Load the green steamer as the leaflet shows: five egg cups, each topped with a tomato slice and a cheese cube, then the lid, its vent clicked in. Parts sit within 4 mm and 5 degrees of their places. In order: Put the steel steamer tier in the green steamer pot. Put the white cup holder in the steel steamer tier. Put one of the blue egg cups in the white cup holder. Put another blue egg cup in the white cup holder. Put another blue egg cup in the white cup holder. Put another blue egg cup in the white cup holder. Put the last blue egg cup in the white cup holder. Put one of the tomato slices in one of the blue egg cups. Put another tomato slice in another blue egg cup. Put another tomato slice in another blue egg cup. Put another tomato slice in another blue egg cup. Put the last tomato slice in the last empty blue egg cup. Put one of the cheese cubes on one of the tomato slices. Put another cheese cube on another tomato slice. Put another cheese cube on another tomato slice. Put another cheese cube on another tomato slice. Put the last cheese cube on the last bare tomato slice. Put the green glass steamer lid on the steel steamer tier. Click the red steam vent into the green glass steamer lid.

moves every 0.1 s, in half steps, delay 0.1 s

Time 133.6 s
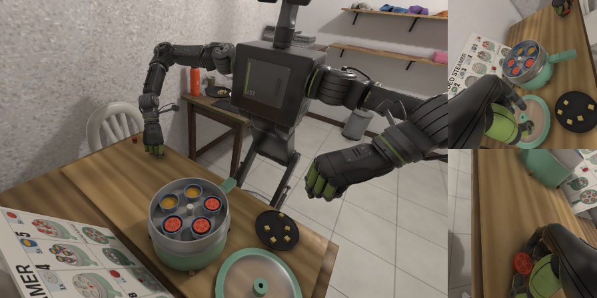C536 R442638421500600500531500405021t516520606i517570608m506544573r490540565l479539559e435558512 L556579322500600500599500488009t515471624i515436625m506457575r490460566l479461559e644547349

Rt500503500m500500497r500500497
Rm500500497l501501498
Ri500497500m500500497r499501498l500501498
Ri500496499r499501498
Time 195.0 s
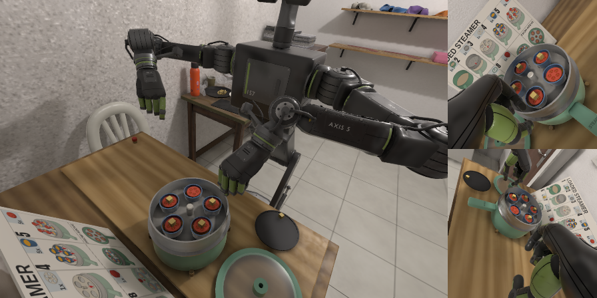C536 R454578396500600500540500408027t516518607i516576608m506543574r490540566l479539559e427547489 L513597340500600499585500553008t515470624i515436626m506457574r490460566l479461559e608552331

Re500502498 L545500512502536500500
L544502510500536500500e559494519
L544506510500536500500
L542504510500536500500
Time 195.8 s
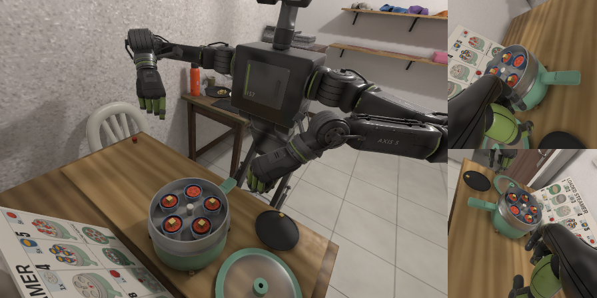C536 R454578396500600500540500408027t516518607i516576608m506543574r490540566l479539559e427547489 L532600344500600500600500502009t515471624i515436626m506457574r490460566l479461559e632551340

L536520510500536500500
L536524508500536500500
L536526510500536500500
L536526510500536500500
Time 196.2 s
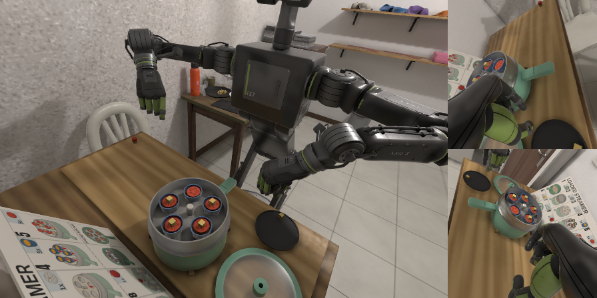C536 R455578396500600500540500408027t516518607i516576608m506543574r490540566l479539559e427547489 L540605346500600500597501475009t515471624i515436626m506457574r490460566l479461559e637553344

L536524510498536500500
L536524510498536498500
L536526508500536498500
L534526508500536500500e502500502
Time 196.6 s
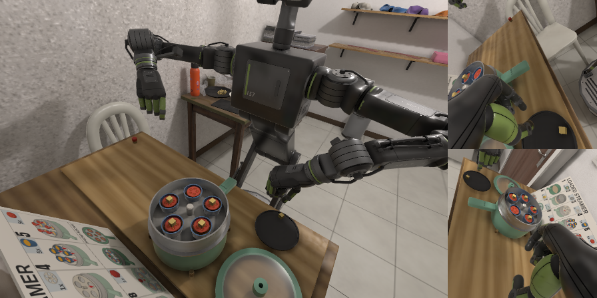C536 R455578396500600500540500408027t516518607i516576608m506543574r490540566l479539559e427547489 L547611348500600500586500449009t515471624i515436626m506457574r490460566l479461559e640554346

L530528507500536500500e498498498
L526530507500536500500
L518534507498534498500
L510534504498532498500
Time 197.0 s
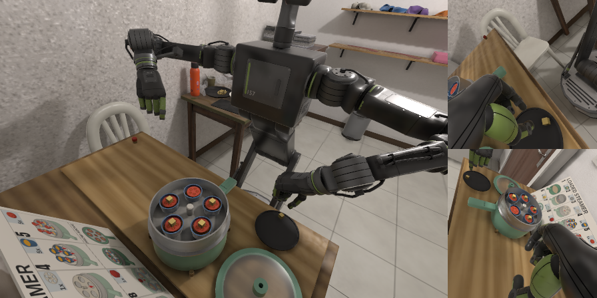C536 R455578396500600500540500408027t516518607i516576608m506543574r490540566l479539559e427547489 L554617349499600501569501428009t515471624i515436626m506457574r490460566l479461559e640555346

L504526502500524500500
L502516502500514500500
L502508502500508500500
hold
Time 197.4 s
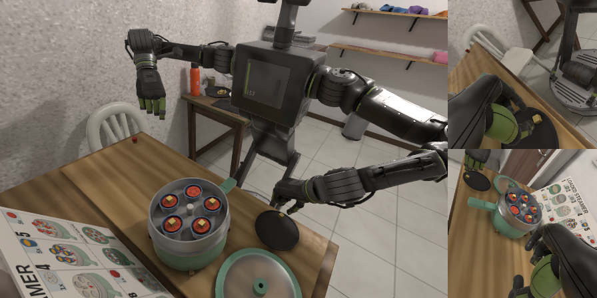C536 R454578396500600500540500408027t516518607i516576608m506543574r490540566l479539559e427547489 L555623349500600501555501416009t515471624i515436626m506457574r490460566l479461559e636557343

hold
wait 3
L498496502
hold
L500498502
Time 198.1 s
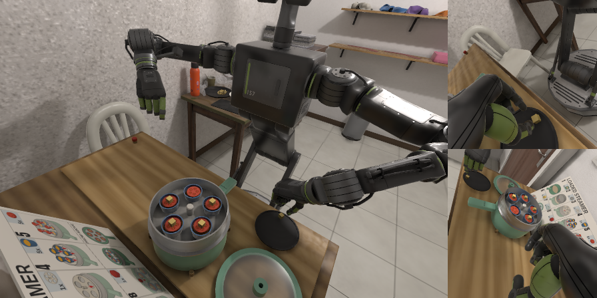C536 R454578396500600500540500408027t516518607i516576608m506543574r490540566l479539559e427547489 L555624349500600501554501416009t515471624i515436626m506457574r490460566l479461559e636557343

hold
hold
L502508502
L502518502498500500500
L502526502
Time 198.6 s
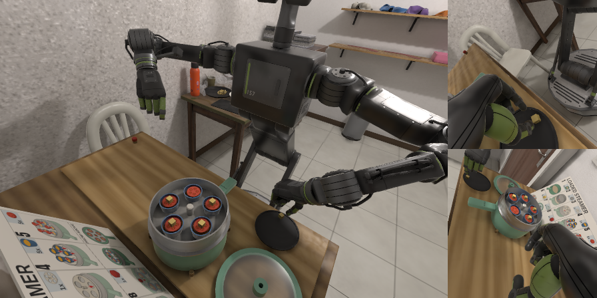C536 R455578396500600500540500408027t516518607i516576608m506543574r490540566l479539559e427547489 L555625350500600501554500416009t515471624i515436626m506457574r490460566l479461559e635557343

L500532502
L500528500
L500518500
L502508502
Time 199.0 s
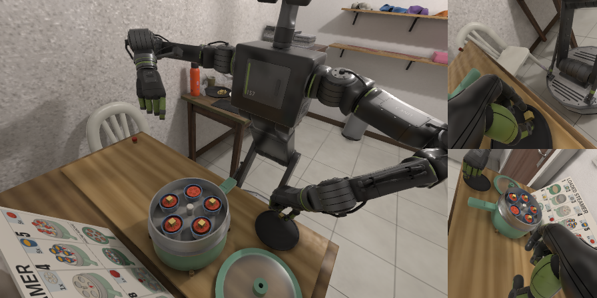C536 R454578396500600500540500408027t516518607i516576608m506543574r490540566l479539559e427547489 L555632349500600500553500415009t515471624i515436626m506457574r490460566l479461559e634560342

hold
L502498502
Lt500495500i501506500
hold
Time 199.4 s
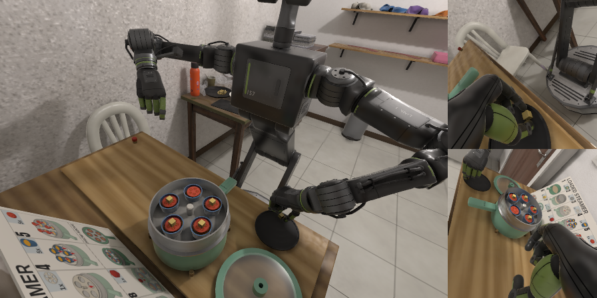C536 R455578396500600500540500408027t516518607i516576608m506543574r490540566l479539559e427547489 L555632350500600500553500415009t515471624i515436626m506457574r490460566l479461559e634560342

Li501506500
Lt500496500i500506500
Lt500497499i500505498m500500499
Lm500500498r500500498l500500498
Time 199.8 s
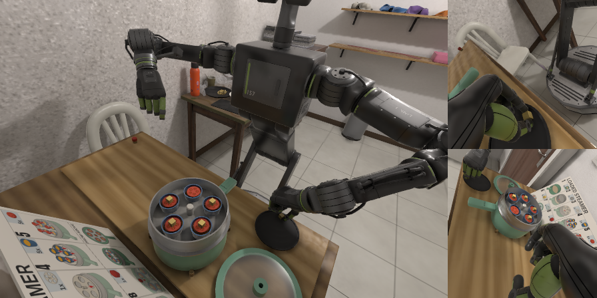C536 R454578396500600500540500408027t516518607i516576608m506543574r490540566l479539559e427547489 L555632349500600500553500416003t515467625i516442627m506457574r490460566l479461559e634560342

Lt501497499m500500497r500500497
Li501502499m500500497l500500498
Lr500499498l500499498
hold
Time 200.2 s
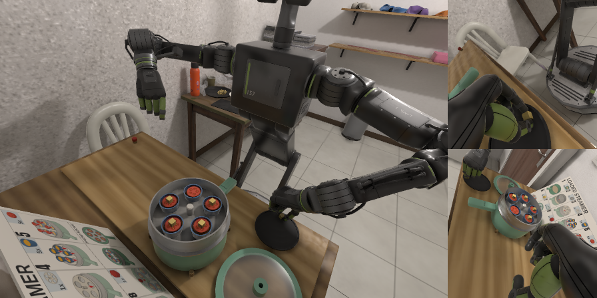C536 R454578396500600500540500408027t516518607i516576608m506543574r490540566l479539559e427547489 L555632349500600500553500416003t515467624i516442625m506456571r490460563l479461557e634560342

hold
L500484502
L500464502
L494438502500498500500
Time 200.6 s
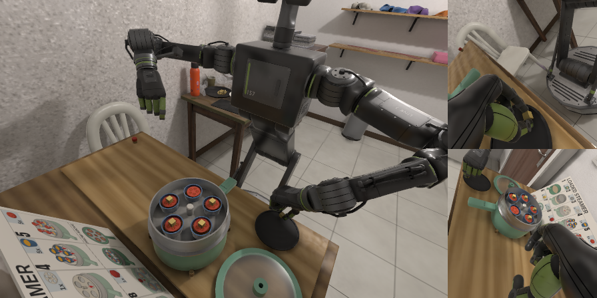C536 R455578396500600500540500408027t516518607i516576608m506543574r490540566l479539559e427547489 L555630350500600500553500415003t515467624i517442625m506457570r490459562l479460556e634560342

L482418501500496500500
L454418500500494500500
L430428499500490498500e451488470
L418436498500488498500e440484465
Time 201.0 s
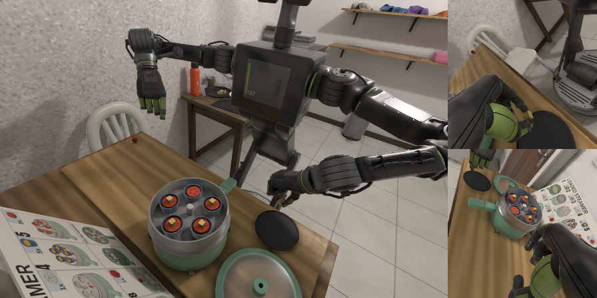C536 R455578396500600500540500408027t516518607i516576608m506543574r490540566l479539559e427547489 L548614349500600500557500418003t515467624i517442625m506457570r490459562l479460556e633556341

L414438498500488500500e434486467
L412440498500488500500e425486468
L410446498500486502500e421480472
L408462498500484502500e421486478
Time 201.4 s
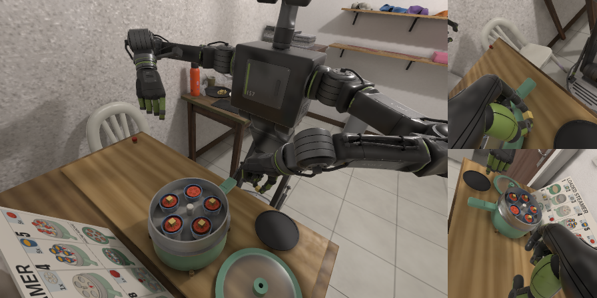C536 R454578396500600500540500408027t516518607i516576608m506543574r490540566l479539559e427547489 L528601348501600500564499424003t515467624i517442625m506457570r490459562l479460556e618553334

L402476497500484502500
L398490497500482502500
L398502495500482500500
L400504495498482502500
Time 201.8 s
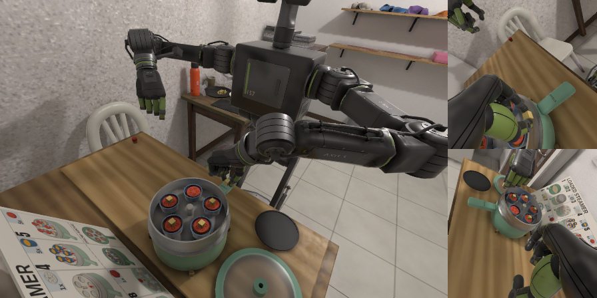C536 R454578396500600500540500408027t516518607i516576608m506543574r490540566l479539559e427547489 L506597348501600501574500433003t515467624i517442625m506457570r490459562l479460556e599551330

L406504495498484502500e416492502
L432502497498488502500
L458500498500492502500
L482498499500496502500
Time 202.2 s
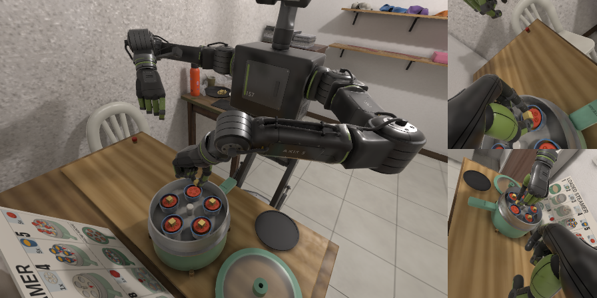C536 R454578396500600500540500408027t516518607i516576608m506543574r490540566l479539559e427547489 L487598347501600500581499441003t515467624i517442625m506457570r490459562l479460556e581550330

hold
hold
hold
hold
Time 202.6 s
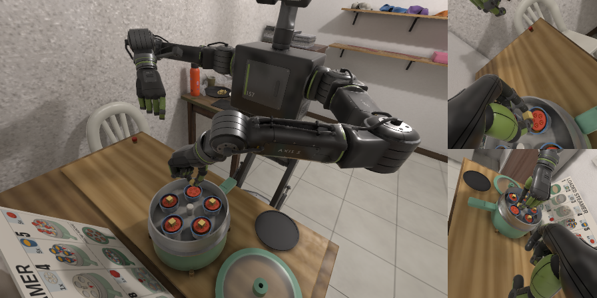C536 R454578396500600500540500408027t516518607i516576608m506543574r490540566l479539559e427547489 L486598347501600500581500442003t515467624i517442625m506457570r490459562l479460556e579550331

hold
L504500500
hold
L504498500
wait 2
L504512502500498500500
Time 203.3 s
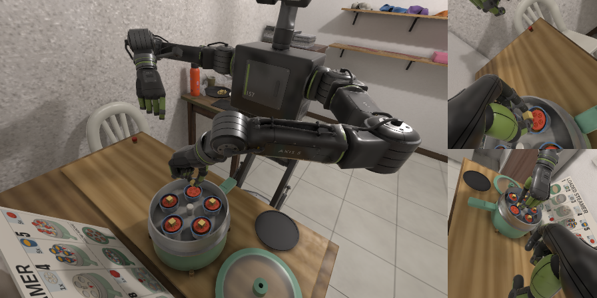C536 R454578396500600500540500408027t516518607i516576608m506543574r490540566l479539559e427547489 L486598347501600500581500442003t515467624i517442625m506457570r490459562l479460556e579550331

L504526504500494502500
L504528502
L502520500m500500499
L502512500t500499500i500501500
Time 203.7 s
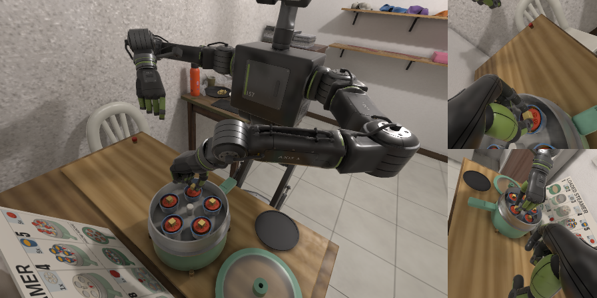C536 R454578396500600500540500408027t516518607i516576608m506543574r490540566l479539559e427547489 L486603347500600500583500444003t515467624i517442625m506457570r490459562l479460556e580553331

Lt500501500i500499500m500500501
Lt500503500i500497500m500500501
Lt500504500i500496500
hold
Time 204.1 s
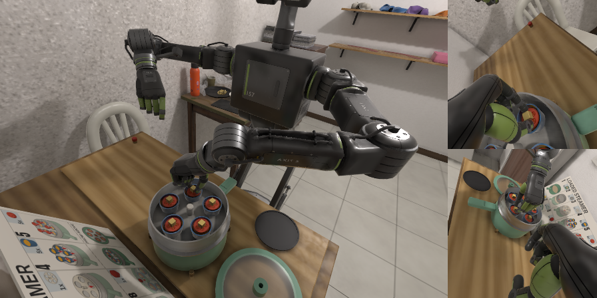C536 R454578396500600500540500408027t516518607i516576608m506543574r490540566l479539559e427547489 L486605347500600500583500444006t515469624i517440625m506456571r490459562l479460556e580553331

Lt500501500i499497500m500500501r500500502l500500501
Lm500500502l500500502
Lt500499500m500500502
Lm500500502r500500502
Ll500501501
Lm500500501
Lm500500501r500501501
L502496500l501500501
L502482500
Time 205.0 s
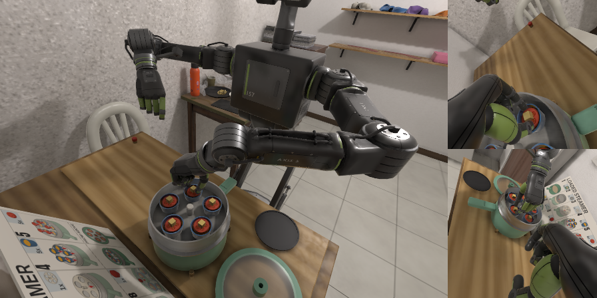C536 R454578396500600500540500408027t516518607i516576608m506543574r490540566l479539559e427547489 L486604347500600500583500444009t515470624i516436625m506457574r491459565l478461559e580553331

L506468498t500502500i499498500
L523462479500492500500
L542464458500484500500t500504500i499496500
L559476441500478500500i500497500e562486495
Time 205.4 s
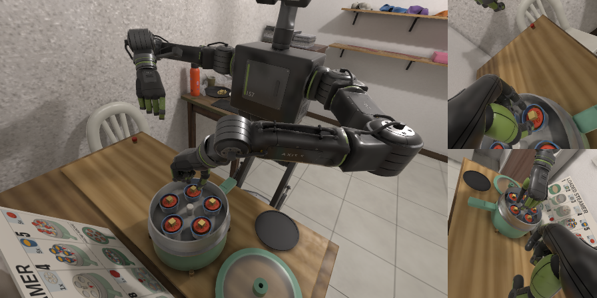C536 R454578396500600500540500408027t516518607i516576608m506543574r490540566l479539559e427547489 L488599345500600500584500446011t515472625i515435625m506456574r491460566l479461559e582551330

L570490429500474500500t500504500i500495500e568488499
L570498425500474500500e568498501
L570500427500474500500t500505500i500495500e566502505
L570498427500474500500i500497500e560500507
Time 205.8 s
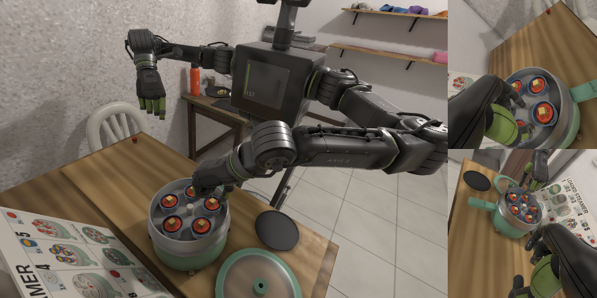C536 R454579396500600500540500408027t516518607i516576608m506543574r490540566l479539559e427547489 L501596330500600500593500462017t515476625i515430625m506456574r491460566l479461559e597549330

L570500425500472500500t500504500i500496500e556502509
L570504427500472500500e552504511
L568512429500472500500t501503500i500498500e547504512
L561532435500472500500i500499500e539510512
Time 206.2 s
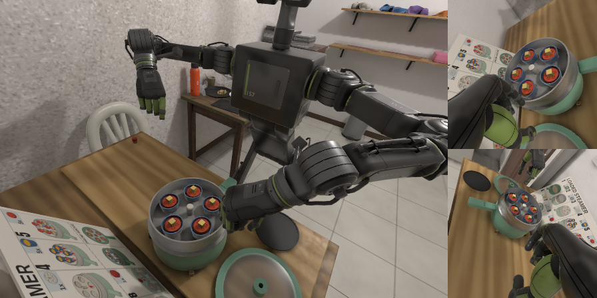C536 R454578396500600500540500408027t516518607i516576608m506543574r490540566l479539559e427547489 L516597313499600500598501483024t515480624i515426626m506456574r491460566l479461559e611550332

L555552441500472500500t500501500e532514510
L544566454498474498500e524522509
L534570468498476498500e516524507
L517556483500482500500e508518504
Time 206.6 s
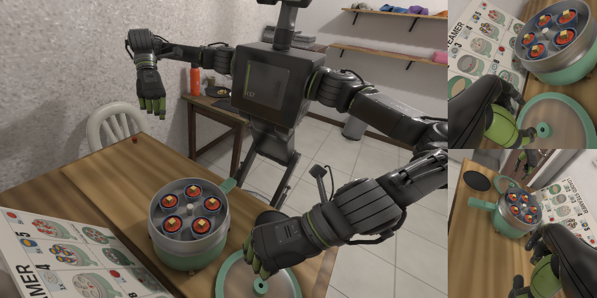C536 R455578396500600500540500408027t516518607i516576608m506543574r490540566l479539559e427547489 L529610299500600500600500506026t515482624i515425626m506456574r491460566l479461559e619554334

L504538494500488502500e500508500
L500516500498494500500e498506500
L500502504e498506500
Le500496500
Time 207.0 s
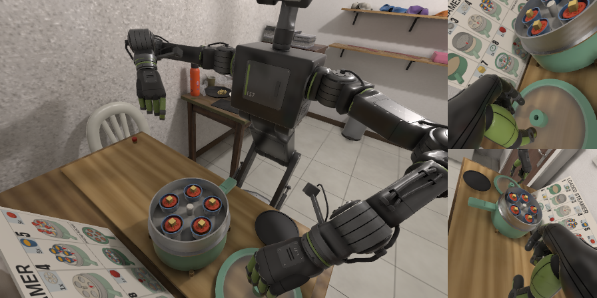C536 R455578396500600500540500408027t516518607i516576608m506543574r490540566l479539559e427547489 L530617297500600500599500514026t515482624i515425626m506456574r491460566l479461559e619556335

hold
hold
L500510502500500502500
L498526502
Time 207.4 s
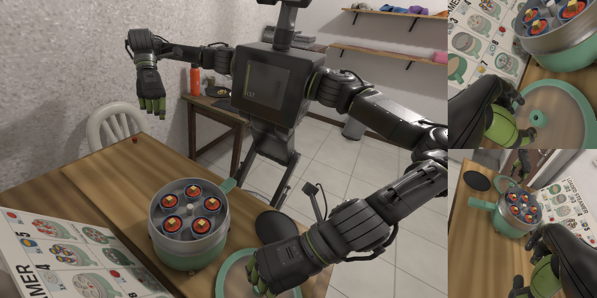C536 R454578396500600500540500408027t516518607i516576608m506543574r490540566l479539559e427547489 L530617298500600500599500514026t515482624i515425626m506456574r491460566l479461559e619555335

L498534502
L500536500
L500532502
L500524502
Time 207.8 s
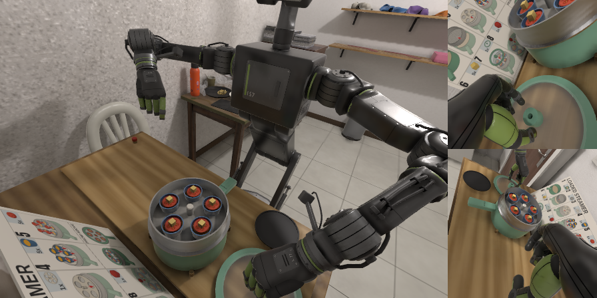C536 R454578396500600500540500408027t516518607i516576608m506543574r490540566l479539559e427547489 L530624297500600500599500514026t515482624i515425626m506456574r491460566l479461559e618558334

L502514502500500500500
hold
hold
Lt500494500i500505500
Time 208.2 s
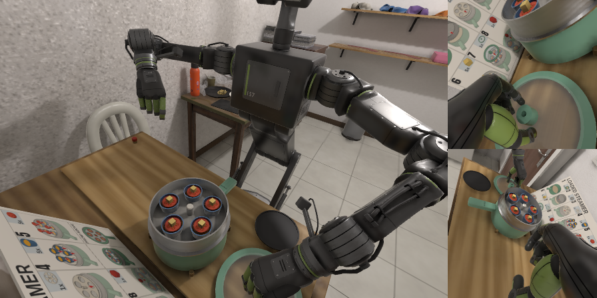C536 R455578396500600500540500408027t516518607i516576608m506543574r490540566l479539559e427547489 L530628298500600500599500514026t515482624i515425626m506456574r491460566l479461559e618560334

hold
Li500505500
Lt500495500i500505500
Lt500496500i500506500
Lt500496500i500501500
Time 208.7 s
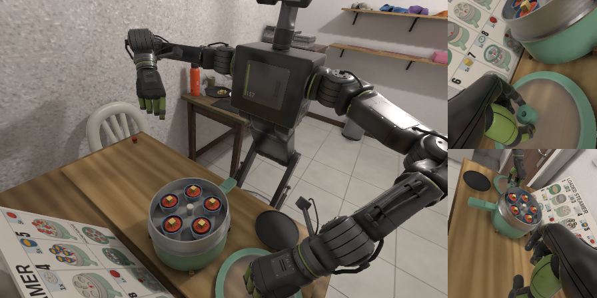C536 R454578396500600500540500408027t516518607i516576608m506543574r490540566l479539559e427547489 L530628298500600500599500514016t515475625i515431626m506457574r491460566l479461559e618560334

Lt501494498i501508498m500500499
Lt501486496i502515495m500500497r500500497l500500497
Lt502480494i503521493
Lm500500497
Lm500500497r499500497l501500498
Lm500500497l501499498
Lm500500497r500500497l500500498
Lm500500497r500500497l500500498
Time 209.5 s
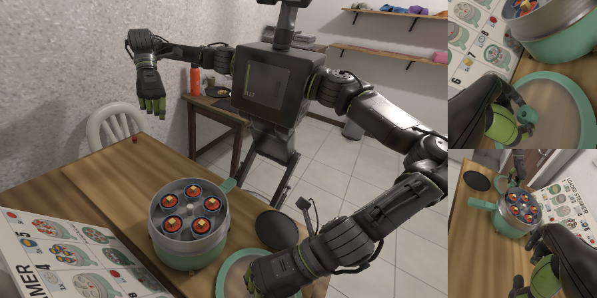C536 R454578396500600500540500408027t516518607i516576608m506543574r490540566l479539559e427547489 L530628298500600500599500514014t515474624i516432625m506456569r490460562l479460555e618560334

hold
L500496502m500500497r500499497l500499498
L498494502
hold
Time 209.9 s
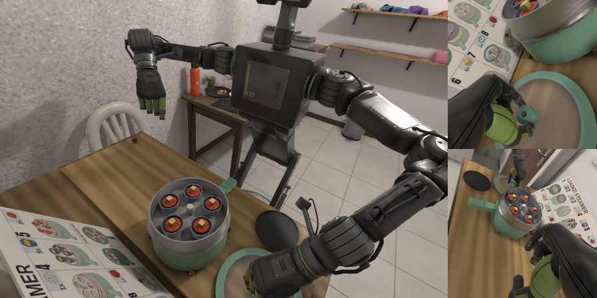C536 R455578396500600500540500408027t516518607i516576608m506543574r490540566l479539559e427547489 L530628298500600500599500514014t515474624i516432625m506456566r490460559l479460553e618560334

Lm500499498r500499499l500499499
hold
Lt501486497i501513497r499499499l500499499
L502486502t501492498i500508498m500499499r499499499l500499499
L502470504
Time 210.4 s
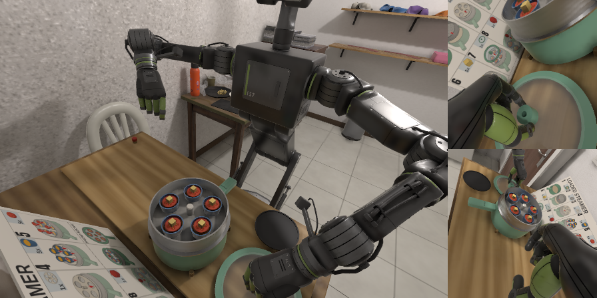C536 R455578396500600500540500408027t516518607i516576608m506543574r490540566l479539559e427547489 L529628298500600500599500514015t515474624i516432625m506455563r490459557l478458552e617560334

L502444502i501509498r500498499
L500414502t501490498i502510498
L500394504t501488497i502512497r500499500e508462500
L502388504t501486496i502514496e504456498
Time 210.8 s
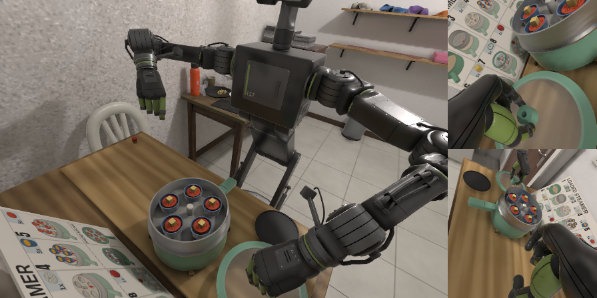C536 R455578396500600500540500408027t516518607i516576608m506543574r490540566l479539559e427547489 L529617298500600500599500514016t516474624i515432625m506454562r490457556l478458551e619556335

L496390508t501484496i502516496
L483394515t501482495i502518495
L462420532t501480494i502520494
L435458553i503519494
